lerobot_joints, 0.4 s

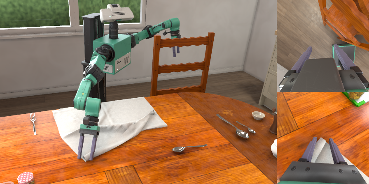R joints 68 70 -28 9 -139 51 16, 365 -806 763, 17 -59 -79, -97 -22 -5, 44. L joints 105 82 -75 124 100 -108 42, 404 329 917, 17 5 -99, 0 -100 -5, 80. Torso joints 569. Camera 937 -1568 1552, -36 82 -45, 91 42 4
{"right_j1.pos": 67.7, "right_j2.pos": 70.0, "right_j3.pos": -28.0, "right_j4.pos": 9.0, "right_j5.pos": -138.7, "right_j6.pos": 50.8, "right_j7.pos": 16.2, "right_grip.pos": 55, "left_j1.pos": 104.6, "left_j2.pos": 82.4, "left_j3.pos": -74.8, "left_j4.pos": 123.6, "left_j5.pos": 99.9, "left_j6.pos": -108.0, "left_j7.pos": 42.2, "left_grip.pos": 100, "t1.pos": 569.5}

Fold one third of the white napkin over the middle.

{"right_j1.pos": 68.1, "right_j2.pos": 70.0, "right_j3.pos": -28.0, "right_j4.pos": 8.6, "right_j5.pos": -138.9, "right_j6.pos": 50.8, "right_j7.pos": 15.9, "right_grip.pos": 5, "left_j1.pos": 104.6, "left_j2.pos": 82.4, "left_j3.pos": -74.8, "left_j4.pos": 123.6, "left_j5.pos": 100.0, "left_j6.pos": -108.0, "left_j7.pos": 42.3, "left_grip.pos": 100, "t1.pos": 569.5}
